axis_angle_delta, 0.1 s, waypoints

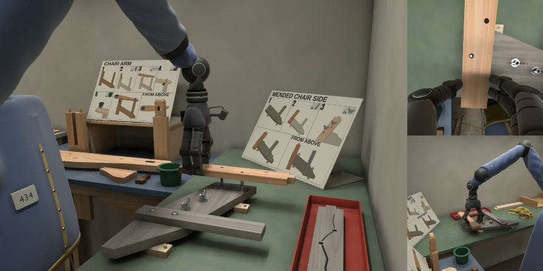R 531 186 897, 3 -3 -100, -22 -97 2, 52, tips 0 -37 176, 15 37 178, -15 37 178. Base. Camera 676 -729 1175, -14 97 -21, 99 14 -1

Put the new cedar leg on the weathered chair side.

position: 0.0 0.2 -0.1; rotation: -0.63 -0.78 -0.01 0.3; gripper: 3.8; thumb: 0.0 2.6 -0.7; index: 0.0 -2.1 -0.5; middle: 0.0 -2.1 -0.5
base: 0.0 0.0 0.0
